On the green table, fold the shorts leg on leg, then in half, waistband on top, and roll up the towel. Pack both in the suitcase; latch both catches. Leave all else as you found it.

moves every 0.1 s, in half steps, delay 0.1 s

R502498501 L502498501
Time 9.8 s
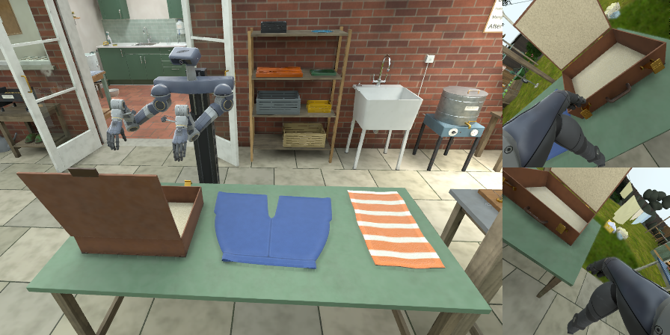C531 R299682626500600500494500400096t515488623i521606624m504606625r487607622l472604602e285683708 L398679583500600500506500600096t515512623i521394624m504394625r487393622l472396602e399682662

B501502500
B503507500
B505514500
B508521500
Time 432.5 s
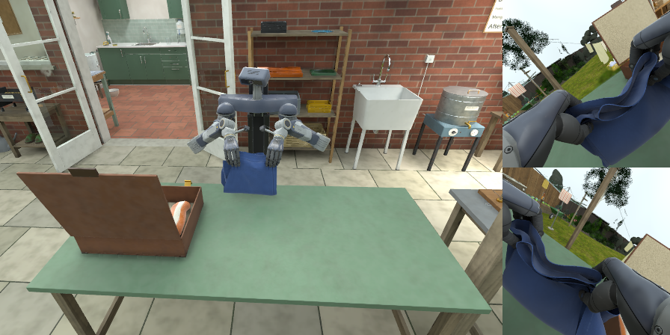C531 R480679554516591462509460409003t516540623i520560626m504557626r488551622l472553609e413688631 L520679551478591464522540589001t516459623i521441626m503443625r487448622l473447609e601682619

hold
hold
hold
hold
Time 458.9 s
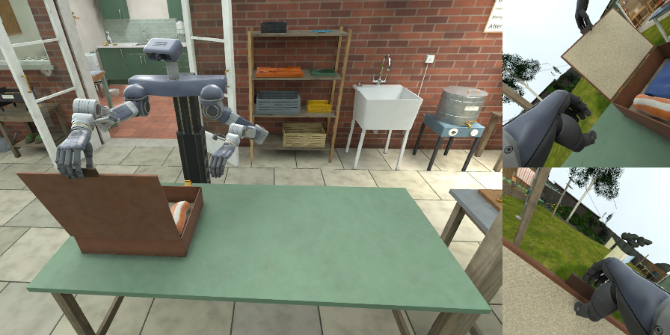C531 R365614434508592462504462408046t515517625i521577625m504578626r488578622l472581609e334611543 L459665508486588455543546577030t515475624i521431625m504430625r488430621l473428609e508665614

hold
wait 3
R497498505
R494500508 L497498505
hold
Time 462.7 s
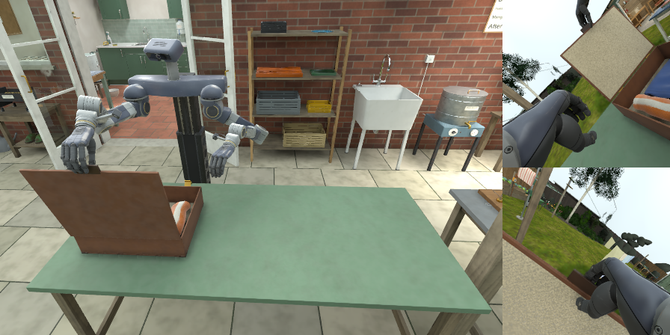C531 R365613440508592462504462408027t515526624i521568626m504568625r488568622l472570609e326614544 L459665508487588455543546577030t515476624i521430625m504431625r488430621l473428609e508665614

B464499500
B453499500
Ri500499499 B446499500
B446499500
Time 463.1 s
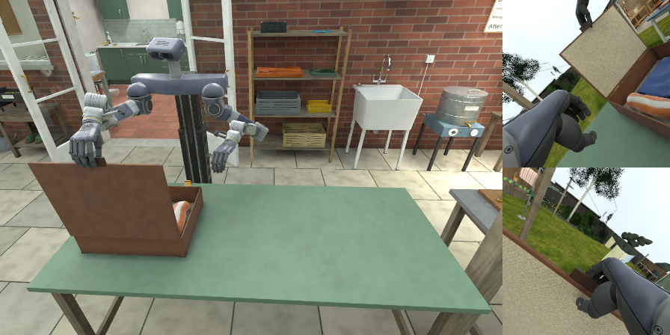C531 R366614453508592463504462407026t515526624i522567626m504568625r488568622l472570609e326614559 L460665522487588455543546578030t515476624i521430625m504431625r488430621l473428609e509665629

B453499500
Ri499501500 B464499500
B479500500
B493500500
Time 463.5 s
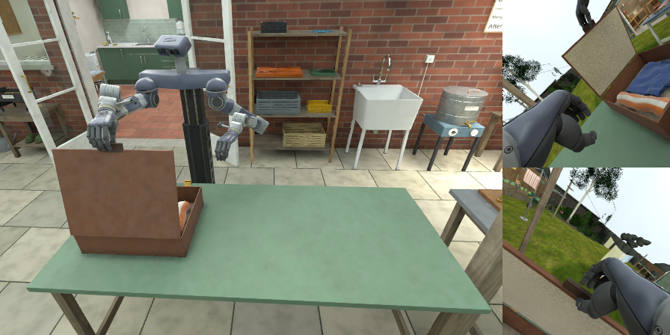C531 R367612477508592462504462408027t515525625i521566625m504568625r488568622l472570609e329613580 L461664545486588454543547577030t515476624i521430625m504431625r488430621l473428609e511665649

hold
Rt499502499
hold
hold
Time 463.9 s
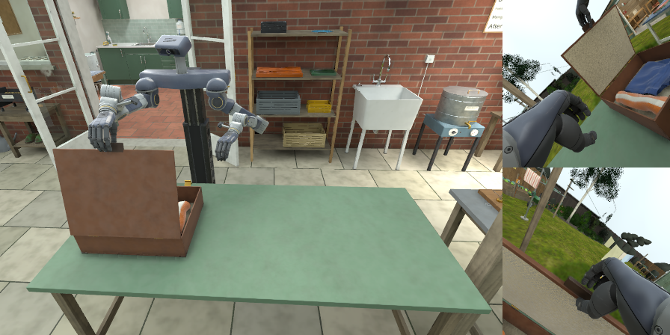C531 R367614476508592463504462407027t515525624i521567625m504568625r488568622l472570609e329613581 L461665544487588455543546578030t515476624i521430625m504431625r488430621l473428609e511665651

Rt500501500
hold
hold
R498502499
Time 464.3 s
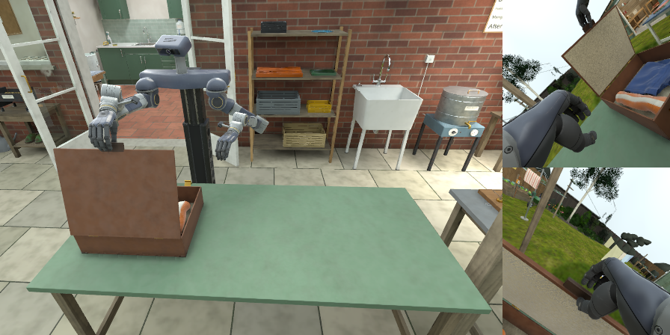C531 R368613478508592462504462408026t515526624i521567625m504568625r488568622l472570609e329614581 L461665546487588455543546577030t515476624i521430625m504431625r488430621l473428609e511665651

hold
R497500507
R499500521496500501500
R501504533494500499500r500496500l500497500
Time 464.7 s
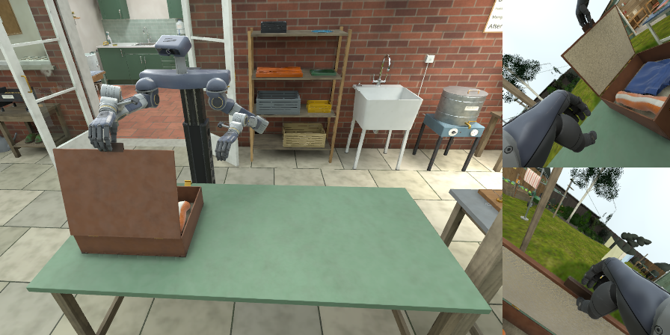C531 R368613477508592463504462407026t515526624i521567625m504568625r488568622l472570609e328614582 L461665545486588455543546577030t515476624i521430625m504431625r488430621l473428609e511665651

R501506539494500499500t501505499i500498500m500499500r500495500l500495500
R501508541494500501500t501507499i500497500r500495500
R502510545494500501500
R503512549494500499500t500506499i500497499m500498500r500498500l500498500
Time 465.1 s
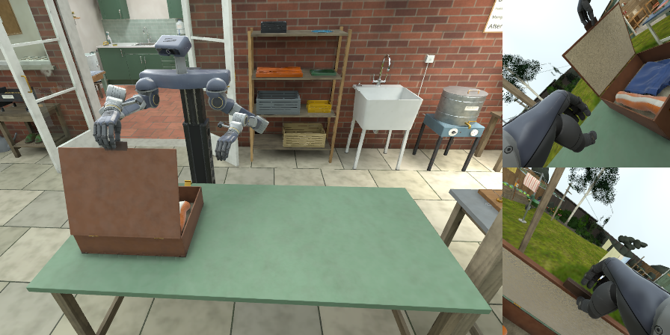C531 R368615485507590458504458410022t515529624i521565625m504567625r488564622l472565609e321620583 L461665545487588455543546577030t515476624i521430625m504431625r488430621l473428609e511665651

R502516555492500500500t500506499i500497499m500497500r500498500e461530517
R504520563490500500500t500507498i500497499l500498500e459530520
R503524567488500501500t501507498i500497499m500497499r500498500
R501532567488500501500t501507498i500496499m500497499r500498500l500498500
